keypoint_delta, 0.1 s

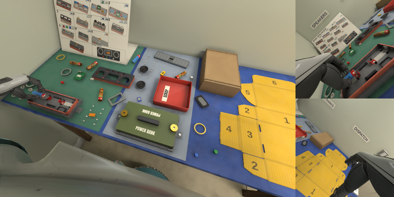R 500 156 1, 0 100 0, 31 0 95, 96, tips 15 -12 123, 21 106 124, 4 106 125. L -459 422 301, 6 98 18, -30 19 -93, 12, tips 15 -31 124, 24 -58 125, 6 -59 125. Base. Head 18 57. Camera 469, 0 84 54, 100 0 0

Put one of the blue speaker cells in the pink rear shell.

L499504500504498511496502489t502483495i498508497m500507497 B500500500
